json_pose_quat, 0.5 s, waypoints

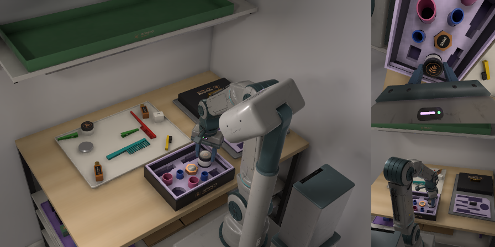R 358 -71 61, 1 0 -100, 87 49 1, 49. Base. Camera -473 721 1145, 60 -49 -63, -61 -79 4
{"arm": {"position": [0.358, -0.071, 0.061], "rotation": [0.002, 0.503, 0.864, 0.002], "gripper": 0.049}, "base": [0.000, 0.000, 0.000]}

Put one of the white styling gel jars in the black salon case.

{"arm": {"position": [0.360, -0.072, 0.052], "rotation": [-0.001, 0.503, 0.864, -0.002], "gripper": 0.040}}
